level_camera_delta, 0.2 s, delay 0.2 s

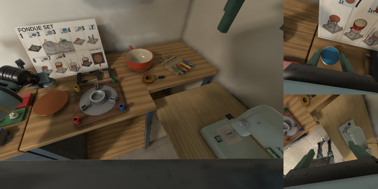R 210 72 223, 0 100 0, 100 0 1, 110. L -555 455 466, -22 76 61, 94 0 34, 58. Base. Camera 494, 0 77 63, 100 0 0

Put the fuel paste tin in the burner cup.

R500500500 L507475498500502500494
